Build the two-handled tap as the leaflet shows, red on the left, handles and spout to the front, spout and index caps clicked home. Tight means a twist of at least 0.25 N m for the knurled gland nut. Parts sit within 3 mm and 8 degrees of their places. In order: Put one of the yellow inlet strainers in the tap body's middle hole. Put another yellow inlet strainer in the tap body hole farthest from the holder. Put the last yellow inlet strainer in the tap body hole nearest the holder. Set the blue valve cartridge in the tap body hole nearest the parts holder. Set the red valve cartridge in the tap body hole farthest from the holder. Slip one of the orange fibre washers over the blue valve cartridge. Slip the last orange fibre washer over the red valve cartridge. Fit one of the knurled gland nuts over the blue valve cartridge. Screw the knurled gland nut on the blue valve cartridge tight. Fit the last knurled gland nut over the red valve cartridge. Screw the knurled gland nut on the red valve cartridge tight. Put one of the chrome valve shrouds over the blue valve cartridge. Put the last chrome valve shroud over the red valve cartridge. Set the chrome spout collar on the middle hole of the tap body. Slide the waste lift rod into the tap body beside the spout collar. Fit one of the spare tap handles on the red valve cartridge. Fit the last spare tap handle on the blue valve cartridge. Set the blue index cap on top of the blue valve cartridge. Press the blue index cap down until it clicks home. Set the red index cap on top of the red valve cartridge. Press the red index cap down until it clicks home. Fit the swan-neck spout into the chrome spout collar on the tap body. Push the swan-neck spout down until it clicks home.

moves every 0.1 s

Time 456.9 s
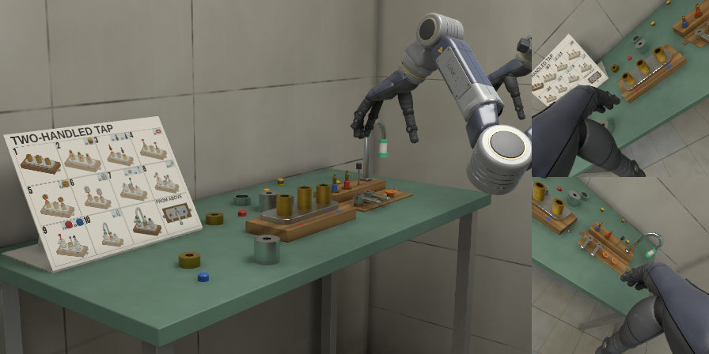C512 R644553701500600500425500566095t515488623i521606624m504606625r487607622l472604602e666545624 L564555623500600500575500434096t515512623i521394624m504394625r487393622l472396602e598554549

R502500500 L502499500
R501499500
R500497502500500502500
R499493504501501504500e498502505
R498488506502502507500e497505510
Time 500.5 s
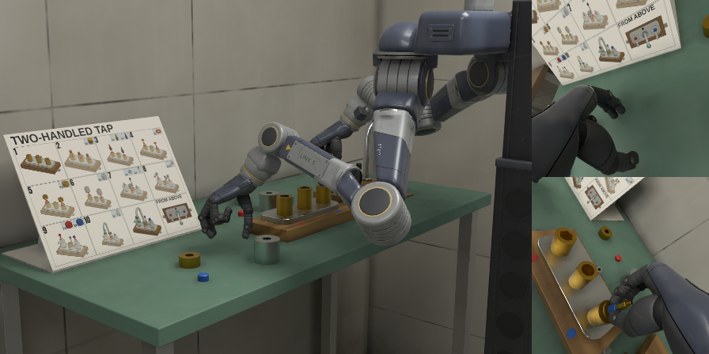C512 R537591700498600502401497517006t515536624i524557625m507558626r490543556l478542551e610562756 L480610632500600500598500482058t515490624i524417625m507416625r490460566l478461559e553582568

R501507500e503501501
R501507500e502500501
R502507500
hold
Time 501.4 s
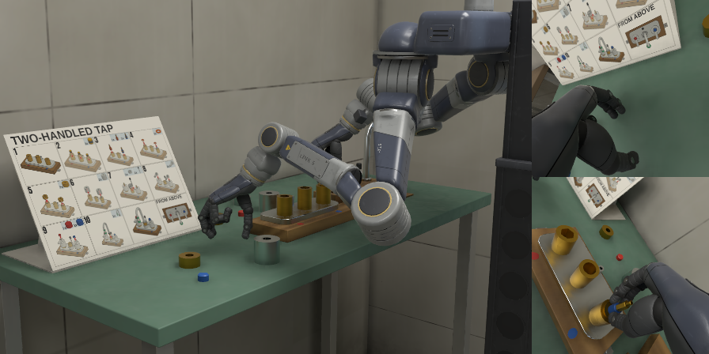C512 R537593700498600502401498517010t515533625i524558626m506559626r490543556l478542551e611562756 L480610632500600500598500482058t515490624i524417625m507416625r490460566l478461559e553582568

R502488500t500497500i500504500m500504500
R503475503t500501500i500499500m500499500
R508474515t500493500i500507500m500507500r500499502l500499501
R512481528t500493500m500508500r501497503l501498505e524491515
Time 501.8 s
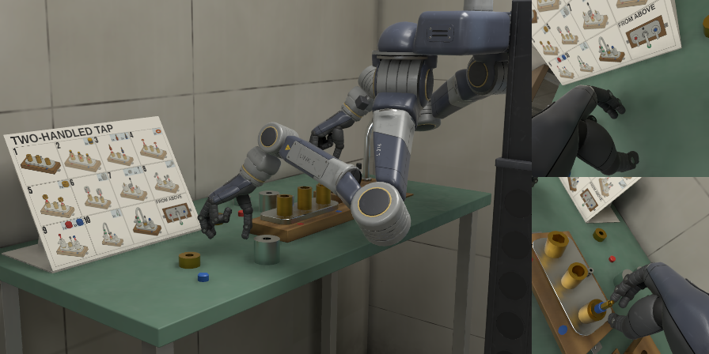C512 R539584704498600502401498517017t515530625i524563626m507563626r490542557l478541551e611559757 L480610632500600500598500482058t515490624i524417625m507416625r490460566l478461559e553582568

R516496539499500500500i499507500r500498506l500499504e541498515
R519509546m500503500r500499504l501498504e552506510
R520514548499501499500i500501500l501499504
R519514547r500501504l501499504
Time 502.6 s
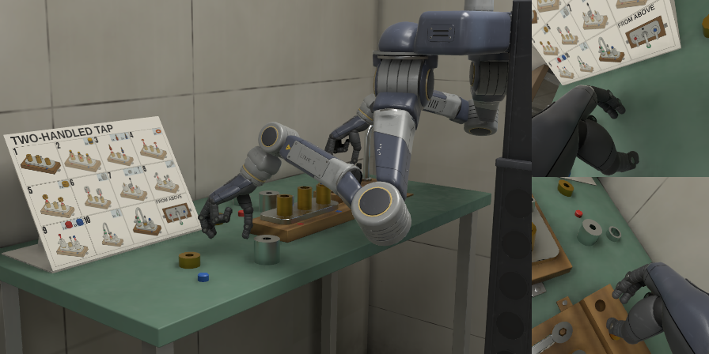C512 R555594746500600500402500518028t514525625i524568625m507569626r490541565l479539559e652562761 L480610632500600500598500482058t515490624i524417625m507416625r490460566l478461559e553582568

R514511536r500499501e523501493
R511507526500501500500e515500495
R506503514
hold
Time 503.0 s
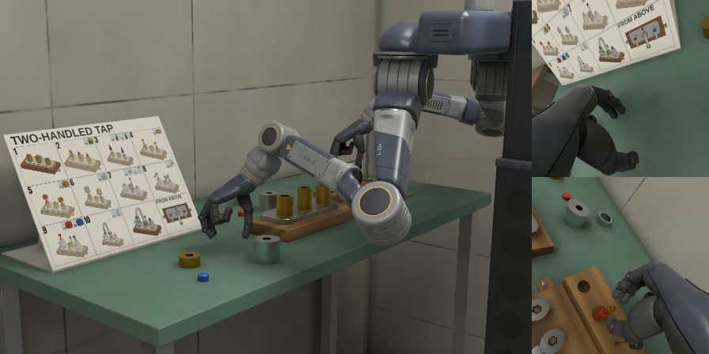C512 R558597755500600500402500519028t514525625i524568625m507569626r490540566l478539559e660563758 L480609632500600500598500482058t515490624i524417625m507416625r490460566l478461559e553582568

hold
hold
R501500499
hold
R501500499
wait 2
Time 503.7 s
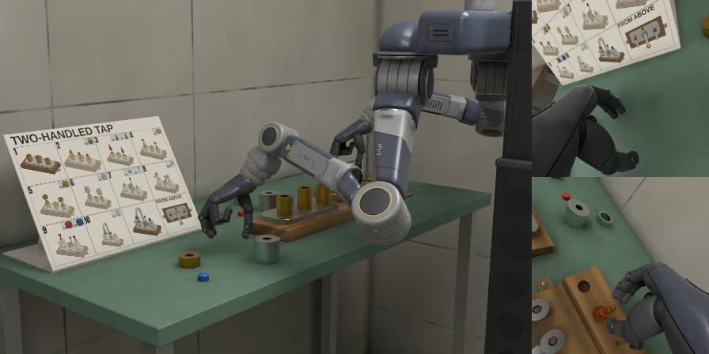C512 R558597755500600500402500519028t514525625i524568625m507569626r490540566l478539559e660563758 L480609632500600500598500482058t515490624i524417625m507416625r490460566l478461559e553582568

R500506499
R500513499
R500515499
R501515499t501506500i500495500m500495500
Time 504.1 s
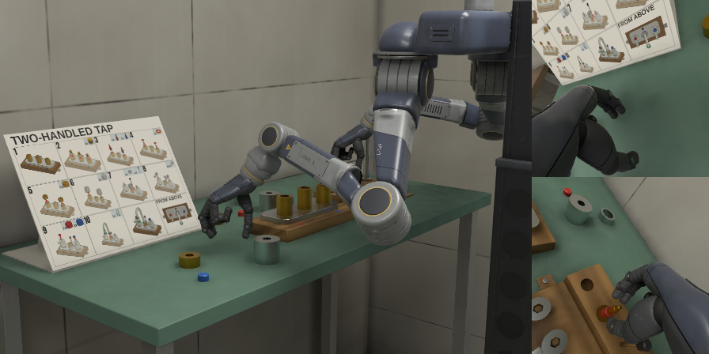C512 R558602755500600500402500519028t514525625i524568625m507569626r490540566l478539559e660565757 L480609632500600500598500482058t515490624i524417625m507416625r490460566l478461559e553582568

R501515500500499500500m500494500
R501513499t500506500i500494500m500494500
R501507499500500500500t500506500i500494500m500494500
Rt500505500i500494500m500494500
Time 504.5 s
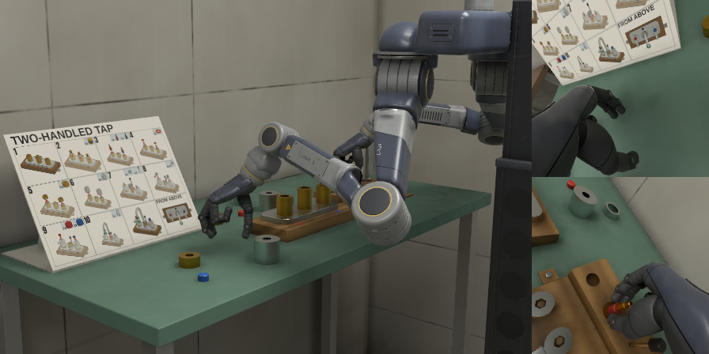C512 R558607755500600500402500518014t515532625i524561626m507562626r490540566l478539559e661568755 L480609632500600500598500482058t515490624i524417625m507416625r490460566l478461559e553582568

Rt500505500i500494500m500494500
Rt500501499i500494499m500499499
Rt500503499i500498500m500497499
R501500500t501512496i499496498m499494497r500501499l500500499
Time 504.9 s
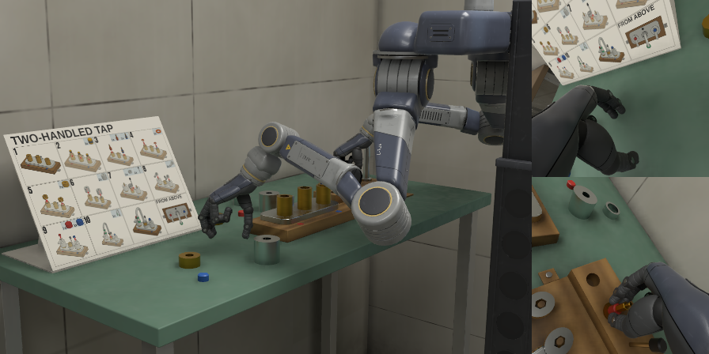C512 R558607755500600500402500518010t515533625i524556626m507559626r490540566l478539559e661568755 L480610632500600500598500482058t515490624i524417625m507416625r490460566l478461559e553582568

Rt502521493i498493497m499490496r500500497l501500497
Rt502520494m499491496
Rt501518494r500500497l501501497
Rt501517494i498492497r500500497l501501497
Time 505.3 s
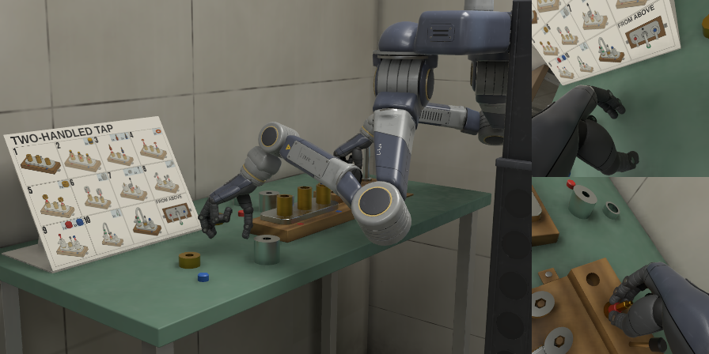C512 R558607755500600500402500518006t515536625i524557625m506558626r490540563l479539557e661568755 L480609632500600500598500482058t515490624i524417625m507416625r490460566l479461559e553582568

hold
R500499500r500500497l500500498
Rr500501497l500500498
hold
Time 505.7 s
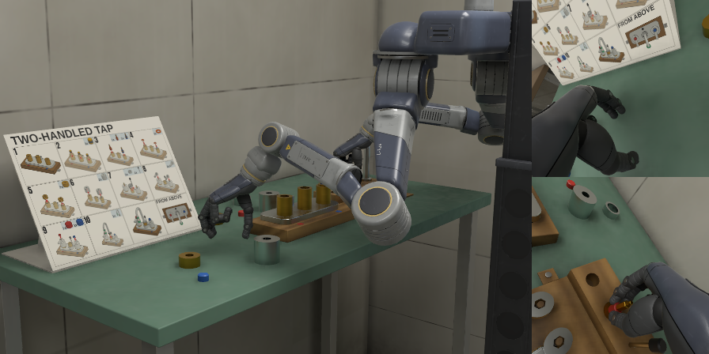C512 R558607755500600500402500518006t515536624i524557625m506558626r490540559l479540554e661568755 L480609632500600500598500482058t515490624i524417625m507416625r490460566l478461559e553582568

hold
R501486499r500501498l500501498
R500472498e496486511
R495467489e488483514
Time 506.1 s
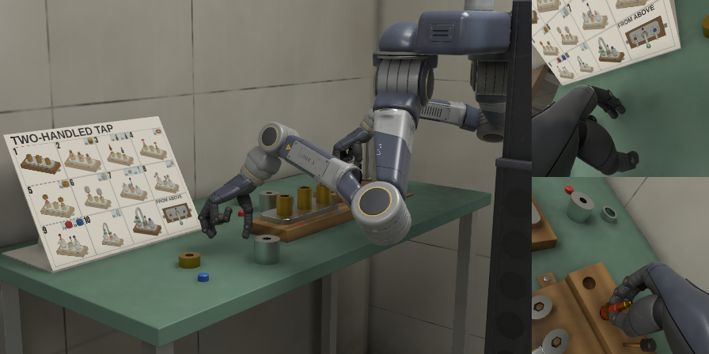C512 R558601755500600500402500518006t515536624i524557625m506558626r490541557l479541551e660565757 L480610632500600500598500482058t515490624i524417625m507416625r490460566l478461559e553583568

R488467477i498491497m500491496r499501499l500501499e479485514
R483471467t501520492i498490496m500490495e470487514
R479476460t502522492i498489496m499489495r499502499
R477478458t502523491m499488494
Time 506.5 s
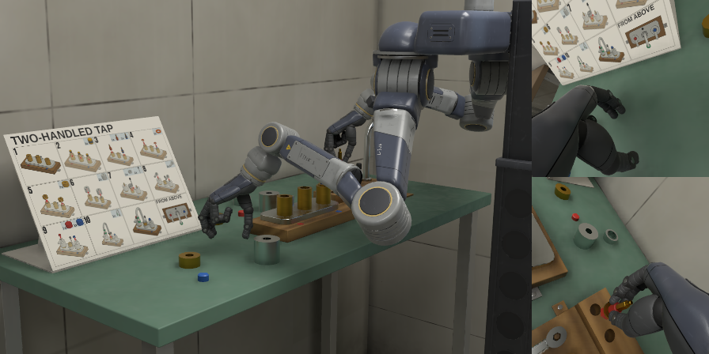C512 R551589742500600500402500518006t515536624i524557625m506558626r490542556l478542551e647559763 L480610632500600500598500482058t515490624i524417625m507416625r490460566l478461559e553582568

R477478457
R478478457e449484504
R478478457e448481501
R478479458e447482495
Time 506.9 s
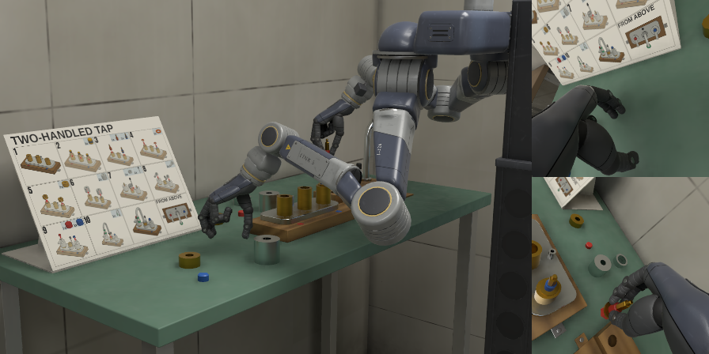C512 R540579723500600500402500518006t515536624i525556625m506558626r490543556l478542551e625553765 L480610632500600500598500482058t515490624i524417625m507416625r490460566l478461559e553582568

R478479458499501500500e448484490
R478483457e448483484
R477489455e450485479
R476496455e454490475
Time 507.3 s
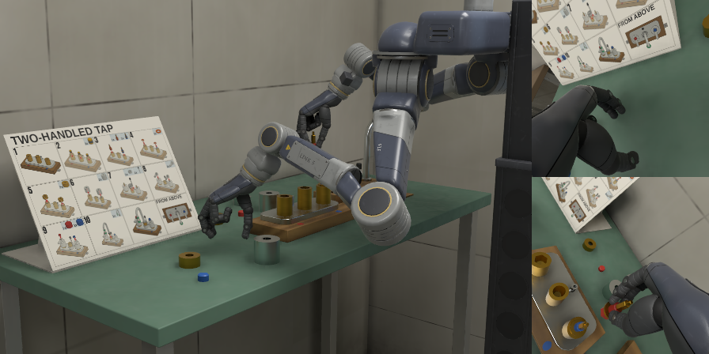C512 R530572703501600499402501519006t515536624i525556625m506558626r490543556l478542551e601545758 L480610632500600500598500482058t515490624i524417625m507416625r490460566l478461559e553582568

R476502455e458494471
R477508455i497489495e462498468
R478513456e467501467
R479518458e472503467
